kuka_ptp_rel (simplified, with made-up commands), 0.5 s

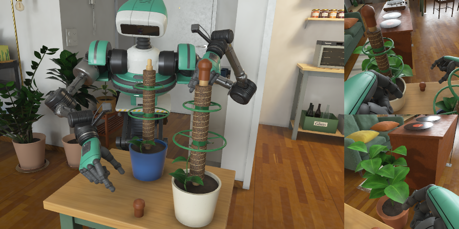R joints 67 25 -51 73 51 -45 57, 719 -35 110, 9 66 -74, 99 -15 -1, 51, tips 15 1 124, 15 92 125, 6 44 74, -10 40 66, -21 39 60. L joints 62 55 -14 120 78 -91 53, 503 189 338, -2 -48 -87, -100 4 0, 42, tips 15 -7 125, 15 -86 126, 7 -43 74, -10 -40 66, -21 -39 60. Torso joints 156. Base. Camera 1390 81 516, -95 5 -30, 4 100 4

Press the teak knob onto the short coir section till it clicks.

R: PTP_REL {A1 -0.24, A2 -2.63, A3 -0.60, A4 -3.74, A5 -0.86, A6 2.15, A7 -0.84}
R: GRIP(51.2)
L: PTP_REL {A1 0.05, A2 -0.04, A3 -0.06, A4 -0.02, A5 -0.04, A6 -0.01, A7 0.01}
L: GRIP(42.8)
